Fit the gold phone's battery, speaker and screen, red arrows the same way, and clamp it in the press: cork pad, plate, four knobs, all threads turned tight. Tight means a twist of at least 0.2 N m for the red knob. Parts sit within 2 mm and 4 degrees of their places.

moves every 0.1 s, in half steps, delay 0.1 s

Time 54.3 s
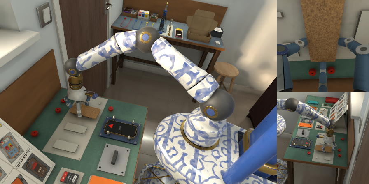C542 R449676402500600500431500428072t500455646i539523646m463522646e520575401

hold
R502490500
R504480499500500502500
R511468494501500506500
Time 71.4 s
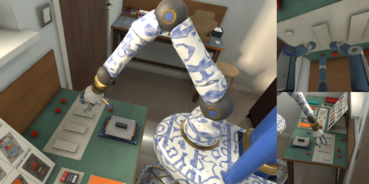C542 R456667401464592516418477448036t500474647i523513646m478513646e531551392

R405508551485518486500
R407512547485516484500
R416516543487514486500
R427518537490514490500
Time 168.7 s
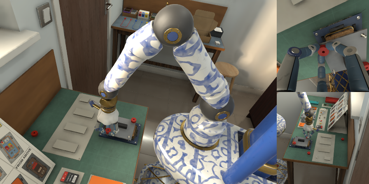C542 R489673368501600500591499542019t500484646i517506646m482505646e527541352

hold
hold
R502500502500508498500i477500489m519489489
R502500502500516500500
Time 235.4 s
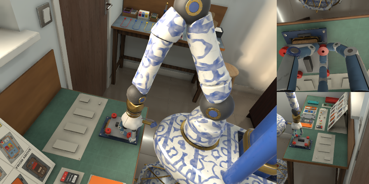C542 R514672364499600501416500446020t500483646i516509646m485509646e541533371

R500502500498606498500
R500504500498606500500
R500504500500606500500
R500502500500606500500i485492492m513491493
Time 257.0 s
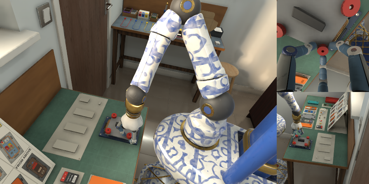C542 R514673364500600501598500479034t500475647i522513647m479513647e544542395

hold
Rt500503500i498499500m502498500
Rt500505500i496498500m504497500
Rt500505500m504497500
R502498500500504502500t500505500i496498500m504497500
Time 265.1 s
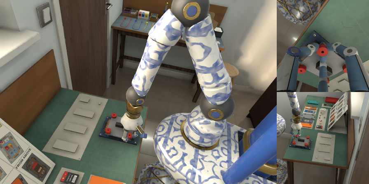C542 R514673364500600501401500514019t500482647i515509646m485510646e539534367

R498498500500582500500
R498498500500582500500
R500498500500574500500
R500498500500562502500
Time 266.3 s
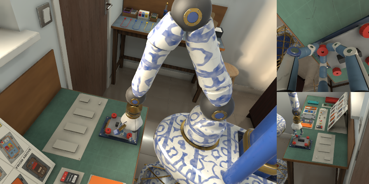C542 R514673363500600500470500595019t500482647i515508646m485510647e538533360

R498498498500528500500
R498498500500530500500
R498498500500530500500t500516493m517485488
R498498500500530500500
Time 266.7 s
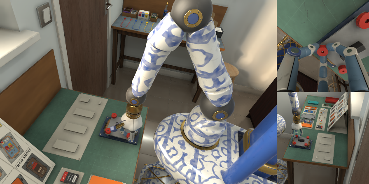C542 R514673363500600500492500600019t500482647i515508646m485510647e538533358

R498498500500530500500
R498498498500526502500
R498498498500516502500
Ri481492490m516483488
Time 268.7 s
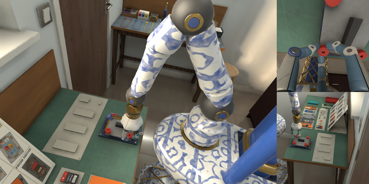C542 R514673363500600500557500582019t500484646i517508647m482501645e537533354

R504498501500526500500m519498491
R507498503500526500500i477494488m517506495
R505498503500526500500m517507495
Rt500511495m518507495
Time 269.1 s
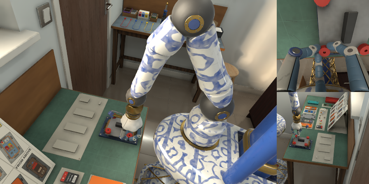C542 R513673362499600500573500568017t500486645i518507647m485496643e537534352

R505500503500506498500m519506493
Rt500510495i476494487m520506492
Rm521507492
Rt500507496i482493491m515502494
R505498503500498500500t500502499i493498498m505501499
R505498503500494500500t500499500i500501500m499500500
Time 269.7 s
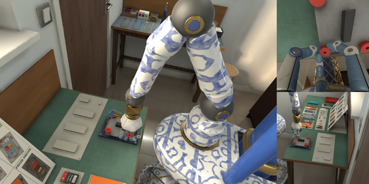C542 R513673362500600500575500566017t500486646i519507647m485498644e537534352

R505498503500484500500t500499500i500502500m499501500
R505500505500470500500t500499499i501502499m499502500
R503500504500442500500t500499499i501502499m498503500
R502500502502422498500t500495500i504503500m496506501
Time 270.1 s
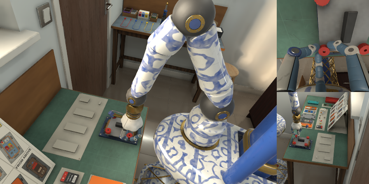C542 R514673363500600500562500578022t500482646i520508647m482497644e538533354

R502498502502444500500t500492500i504504500m495511502
R500500502500478500500t500492500i501503500m496513502
R500500502t500496500i499502500m499509502
Rm500505501
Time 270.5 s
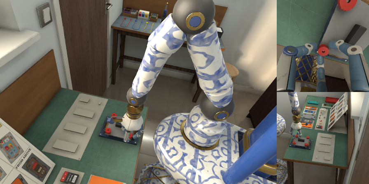C542 R514673363500600501534499594034t500475646i523512646m478509646e538533355

Rt500502500i498500500m502501500
Rt500504500i496498500m505499500
Ri496498500
R502500502t500504500i496498500m504498500
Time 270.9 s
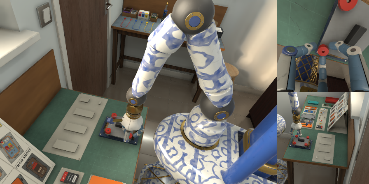C542 R514673363500600501534499594029t500477646i520511647m481511646e538533355

R502500502500502500500t500504501i496498500m504498500
R500500500500504500500i496498500m504498500
R500500500500506500500t500499500i499500500m504498500
R500500500500508500500t500503498i496498498m503498498
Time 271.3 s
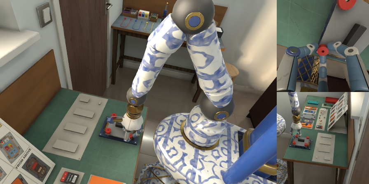C542 R514673363500600501536499593023t500480647i517510647m484510647e538533355

R500500500500512500500t500509496i489493494m510494494
R500500500500520500500t500514494i483490491m515490491
R500500500500526500500t500511496i486492493m512492493
R500498500500530500500
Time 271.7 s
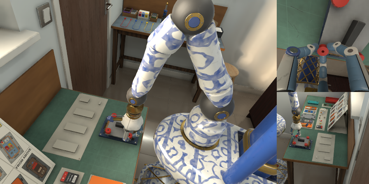C542 R514673363500600501547499589020t500481646i516509646m486509646e538533355

R500498500500530500500i486493493
R500500502500530500500t500512494i483493491m513489492
R500500500500530500500t500513494i481493490m514487491
R500498500500528500500t500514493i479494489m514486490
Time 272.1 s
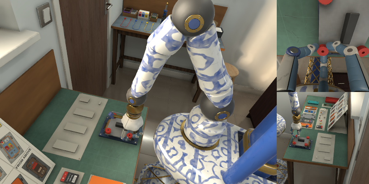C542 R514673363500600500567500574020t500482646i518506646m487511645e537534353

R500498502500530500500
R500498502500530500500i478496489m513484490
R500498502500530500500m512483490e502500500
R500498500500530500500i478498490m511481490
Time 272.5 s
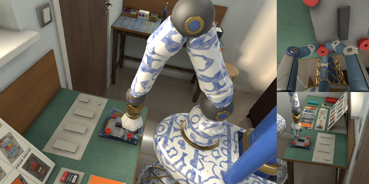C542 R514673363500600500582500558019t500482646i517504645m488513646e537534352

R502498500500530500500i479500491
R502498500500530500500i479501491m511479490
R502498498500530500500
R502498498500530500500i479503491m510477489
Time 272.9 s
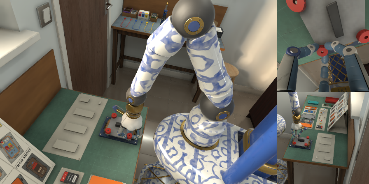C542 R514673363500600500592500539019t500481646i514507645m489513645e537534351

R502500498500532500500i482499491m509476489
R500500498500532500500
R500498498500528500500
R500498498500518500500i484497492
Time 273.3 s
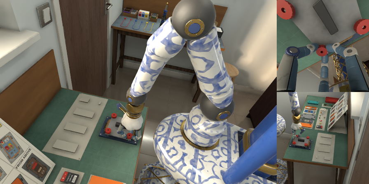C542 R514673363500600500598500520019t500480646i513509645m489513645e537534350

hold
hold
hold
R498490498t500509496i494496497m505489495
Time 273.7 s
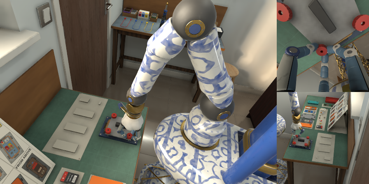C542 R514673363500600500599500515019t500480646i510512644m490512645e537534349

R498480500500500500500t500501500i503498501m499500500
R498464500500498500500t500499500i503498501m499501500
R495450505500494502500t500499500i504498500m500503500
R487444518503480504500t500495500i507501501m494503501
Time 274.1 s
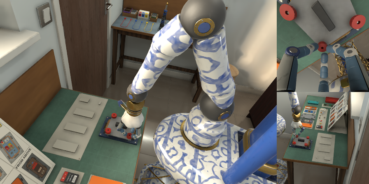C542 R514666363500600500599500517020t500479647i513511645m488513645e544530346

R477440534505464505500t500490500i512504501m487504501
R468438550510444508500t500485500i516507501m483505501
R458440564514428512500t500483500i518509501m481507501
R452448573519418515500t500482500i518510500m482508500
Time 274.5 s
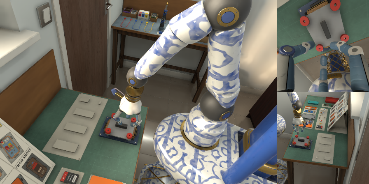C542 R509655372494600504588504547045t500467647i525515646m475517646e553526349

R448454578525414518500t500482500i518510500m482509500
R449460580532414519500t500488500
R449464580535412514500
R445468583535412502500
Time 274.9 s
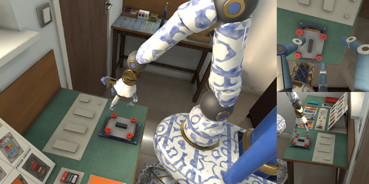C542 R495644391473595514533495594088t500447647i545526647m456526647e559524357

R445472583533414492500
R450478576529422491500
R457480566525430492500
R466486552521446494500
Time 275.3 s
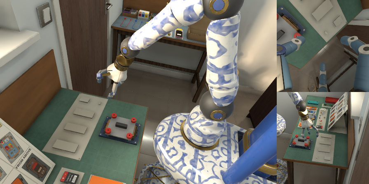C542 R485639406470594517480476595089t500447647i546527647m455527647e555525362

R476490537516462497500
R489494518510480500500
R497498505
hold
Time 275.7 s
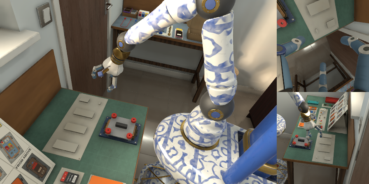C542 R481637413468593519458468585089t500447647i546527647m455527647e553527367

R500500500500500500500
hold
hold
hold
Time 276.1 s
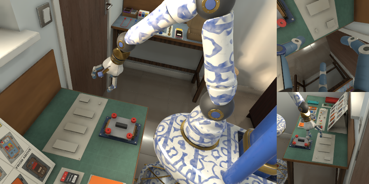C542 R481637413468593519457468584089t500447647i546527647m455527647e553527367

hold
hold
hold
hold
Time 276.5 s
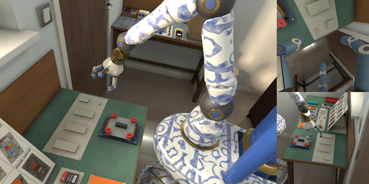C542 R481637413468593519457468585089t500447647i546527647m455527647e553527367

done
